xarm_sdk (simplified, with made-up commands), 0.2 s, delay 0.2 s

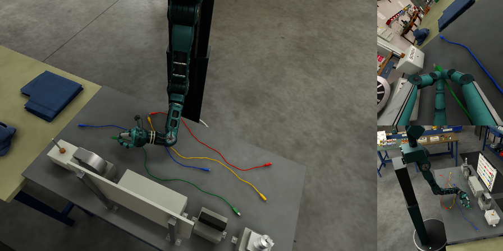R 422 -238 56, -1 -91 -41, -29 39 -87, 1, tips 0 -5 152, 9 5 152, -9 5 152. Base. Camera 927 137 1032, -55 -5 -83, -17 98 5
arm.set_servo_cartesian([421.5, -237.9, 56.0, -115.0, -15.7, -173.1])
arm.set_gripper_position(3)
arm.move_thumb(0.0, -5.3, 151.6)
arm.move_index(8.6, 5.0, 152.4)
arm.move_middle(-9.0, 5.2, 152.2)
base.move(0.0, 0.0, 0.0)

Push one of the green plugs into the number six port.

arm.set_servo_cartesian([441.2, -211.4, 63.5, -111.4, -29.1, -163.6])
arm.set_gripper_position(0)
arm.move_thumb(0.0, -1.3, 149.2)
arm.move_index(-0.1, 0.1, 147.3)
arm.move_middle(-1.0, 1.2, 148.1)
